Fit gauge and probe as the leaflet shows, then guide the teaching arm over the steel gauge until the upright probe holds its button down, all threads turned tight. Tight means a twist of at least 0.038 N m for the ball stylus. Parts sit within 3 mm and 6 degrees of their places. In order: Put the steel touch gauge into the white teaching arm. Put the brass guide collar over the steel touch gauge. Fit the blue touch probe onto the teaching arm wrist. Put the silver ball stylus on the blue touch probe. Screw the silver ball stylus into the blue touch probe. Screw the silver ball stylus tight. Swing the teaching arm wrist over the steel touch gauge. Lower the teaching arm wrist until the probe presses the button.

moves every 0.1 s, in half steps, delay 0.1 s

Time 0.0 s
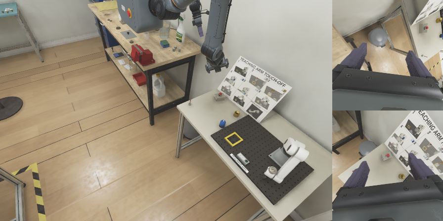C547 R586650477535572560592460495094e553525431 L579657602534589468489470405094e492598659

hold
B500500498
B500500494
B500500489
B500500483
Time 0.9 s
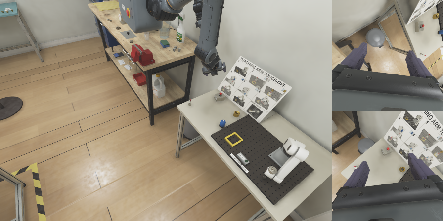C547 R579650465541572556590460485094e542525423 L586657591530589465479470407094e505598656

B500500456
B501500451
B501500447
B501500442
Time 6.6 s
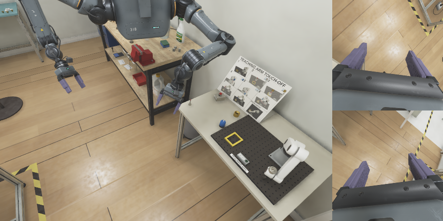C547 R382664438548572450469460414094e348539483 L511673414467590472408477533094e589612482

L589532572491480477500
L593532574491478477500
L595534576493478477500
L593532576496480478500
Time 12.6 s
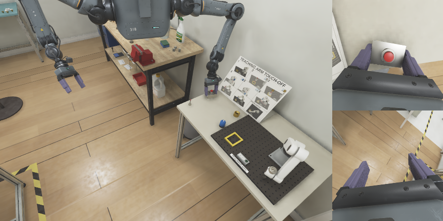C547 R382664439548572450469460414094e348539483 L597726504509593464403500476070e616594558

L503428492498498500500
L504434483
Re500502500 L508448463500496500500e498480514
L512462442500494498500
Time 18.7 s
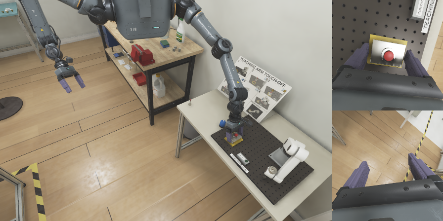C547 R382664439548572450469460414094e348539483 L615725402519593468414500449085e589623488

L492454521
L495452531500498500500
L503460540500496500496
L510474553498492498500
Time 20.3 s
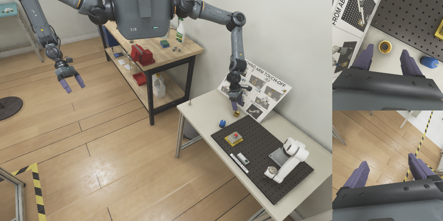C547 R382664439548572450469460414094e348539483 L633714458533589469432500426065e616605539

hold
hold
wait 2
L498500502
hold
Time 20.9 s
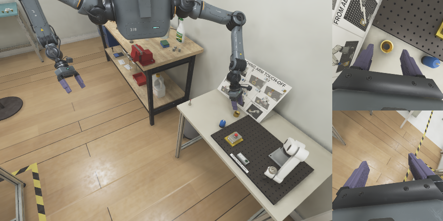C547 R382664439548572450469460414094e348539483 L633714458533589469432500426065e616605540

hold
hold
L502506498
L502516496
L504528496
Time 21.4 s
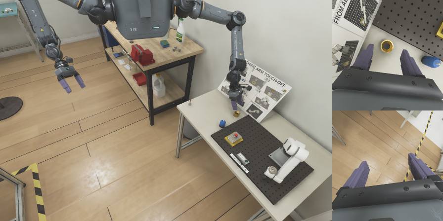C547 R382664439548572450469460414094e348539483 L633716458533589470432500426065e616606539

L507538493
L509546491
L511546491
L509540491
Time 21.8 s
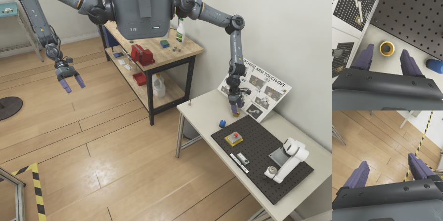C547 R382664439548572450469460414094e348539483 L634725457533589470432500426065e614612534

L505532493
L504522496
L504514500
hold
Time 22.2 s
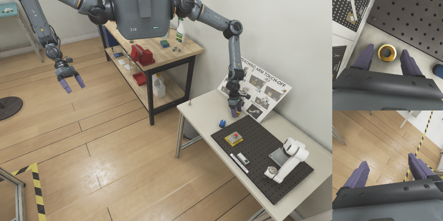C547 R382664439548572450469460414094e348539483 L636731455533589470432500426065e612616532

L500502500
L500500500500498500460
L500500500500498500460
L500500500500500500460
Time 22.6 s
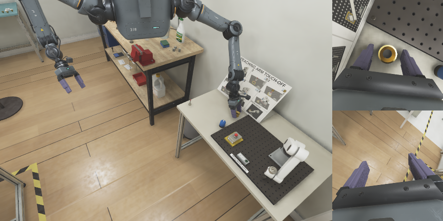C547 R382664439548572450469460414094e348539483 L636732455533589470433500426065e612616531

hold
L500500500500500500475
hold
hold
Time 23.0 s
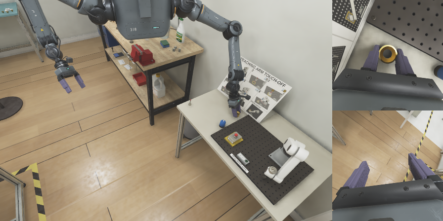C547 R382664439548572450469460414094e348539483 L636732455533589470433500426040e612616531

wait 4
L500490500
L500478500
L502458500
L500442498
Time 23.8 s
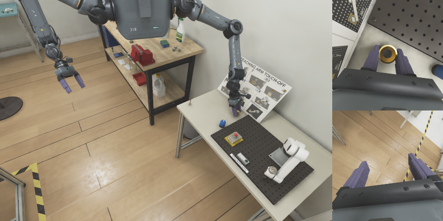C547 R382664439548572450469460414094e348539483 L636727456533589470433500426040e613613533

L499436492
L494442485502502500500
L488452467e505482487
L480464450
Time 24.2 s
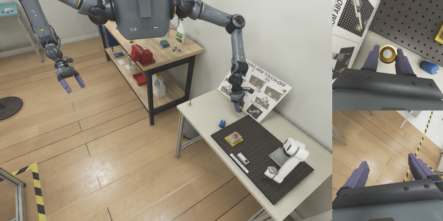C547 R382664439548572450469460414094e348539483 L634714452533590470432500427040e615607534

L472478431
L466490417500502500500
L461496408
L461498404
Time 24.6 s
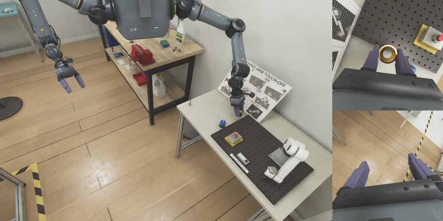C547 R382664439548572450469460414094e348539483 L627711434532590470431500427040e612612521

L459500404
L461500406498502500500
L463498408
L466498417
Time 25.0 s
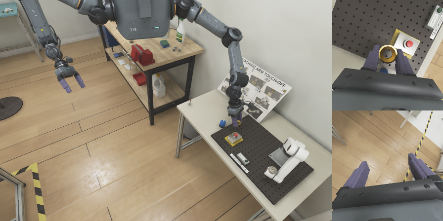C547 R382664439548572450469460414094e348539483 L618711413532590469431500428040e603618503

L473498439
L484498464
L494500485
L500500496500502500500
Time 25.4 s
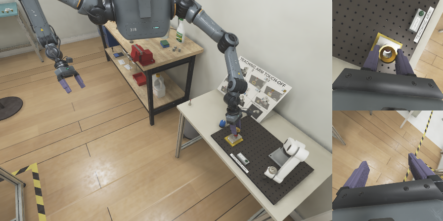C547 R382664439548572450469460414094e348539483 L614711403532590469431500428040e597619495

L500498500
hold
L500500500500500498500
L504506498495498492500
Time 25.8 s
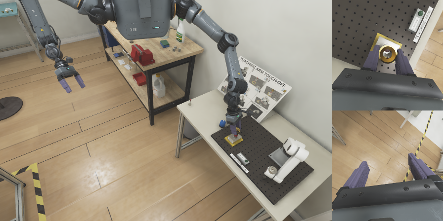C547 R382664439548572450469460414094e348539483 L614711403532589469430500429040e597619495

L507512493489498489500
L506516495487500487500
L504516498488500487500
L502514500493500493500
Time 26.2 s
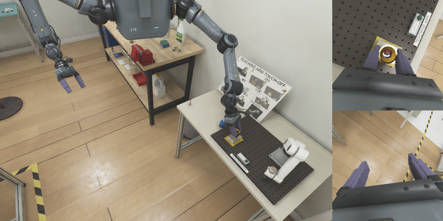C547 R382664439548572450469460414094e348539483 L616715402540583462431501428040e597622497

L500510498
L502506498
L502504498
L504502498
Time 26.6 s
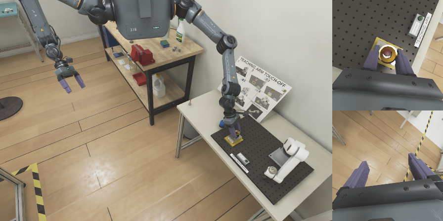C547 R382664439548572450469460414094e348539483 L616716402541582461431500428040e596622497

L504500498502500502500
L502500498507500507500
L504500498509500509500
L504502498511500511500
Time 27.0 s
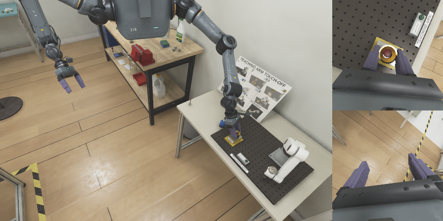C547 R382664439548572450469460414094e348539483 L616717402537586465430500428040e595622494

L502502498511500511500
L502504500
L500508500
L500510502
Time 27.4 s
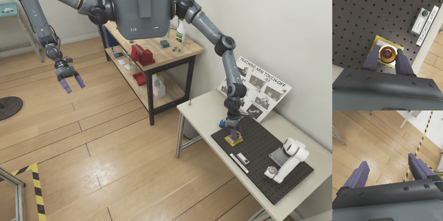C547 R382664439548572450469460414094e348539483 L616718402533589469430500428040e592622491

L500510500
hold
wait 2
L500500500500500500515
hold
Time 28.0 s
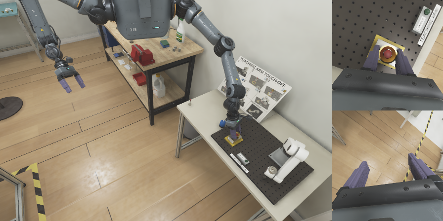C547 R382664439548572450469460414094e348539483 L616719402533589469430500428040e592623491

hold
hold
hold
hold
hold
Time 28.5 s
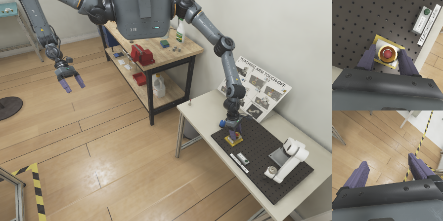C547 R382664439548572450469460414094e348539483 L616719402533589469430500428055e592623491

L498492502
L495482507
L491468509
L487456513
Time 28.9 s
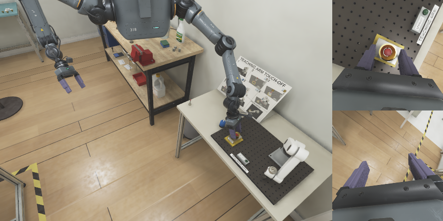C547 R382664439548572450469460414094e348539483 L615715403533589469430500428055e595621493

L484454522
L480462533500500498503
L475480547498500498500
L473498559496500496500
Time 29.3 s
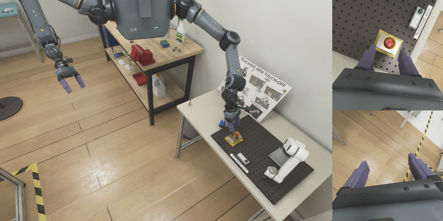C547 R382664438548572450469460414094e348539483 L611707410534589468430500428055e602618502

L472514572495500494500e528494555
L469524578495500494505
L470526576493500495500
L474524571493500495500
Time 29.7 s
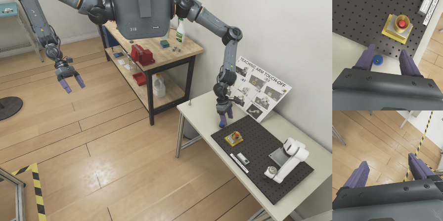C547 R382664439548572450469460414094e348539483 L604711427538585464430500428060e608617515

L480518553496500496500
L487512532498500498500
L495504513
hold
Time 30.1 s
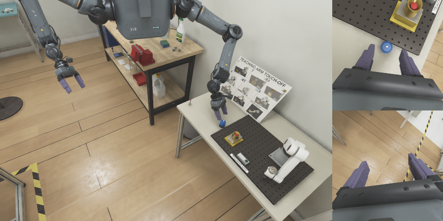C547 R382664439548572450469460414094e348539483 L601714435539584462430500428060e609617520

hold
hold
L502508498
L503520494
L507536491
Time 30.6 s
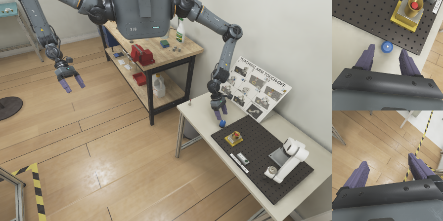C547 R382664439548572450469460414094e348539483 L601716434539584462430500428060e609618520

L513548488
L513550488
L511544489
L507532491
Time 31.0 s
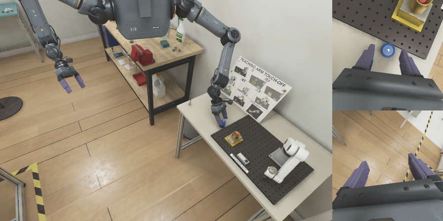C547 R382664439548572450469460414094e348539483 L604727432539584462430500428060e605623516

L506518495
L502508498
L502502500
hold
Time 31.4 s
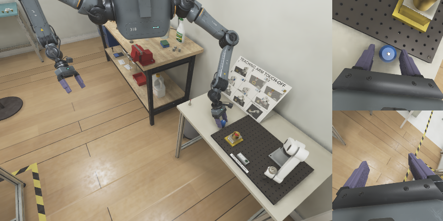C547 R382664439548572450469460414094e348539483 L605729431539584462430500428060e604624515

L500500500500500500460
L500500500
hold
hold
hold
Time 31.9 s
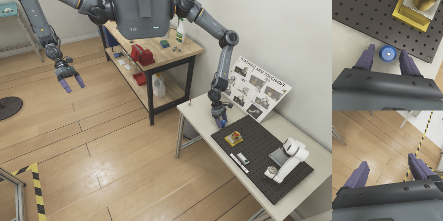C547 R382664439548572450469460414094e348539483 L605729431539584462430500428046e604624515

hold
hold
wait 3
L500488500
L500472500
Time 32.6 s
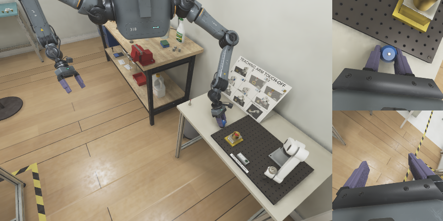C547 R382664439548572450469460414094e348539483 L604728431539584462430500428035e605624515

L502448500
L500430500
L500422500
L500424498
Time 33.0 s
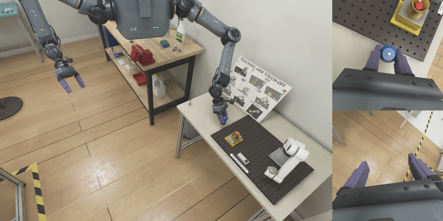C547 R382664439548572450469460414094e348539483 L605716431539584462430500428035e609618519

L500444498
L500466500
L500484500
hold
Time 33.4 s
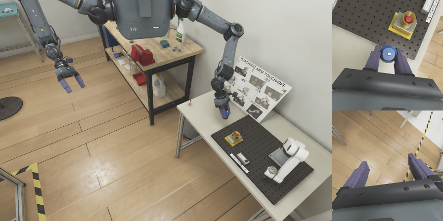C547 R382664439548572450469460414094e348539483 L604706431539584462430500428035e611614520

hold
hold
B501499497
B506496487
B512493473
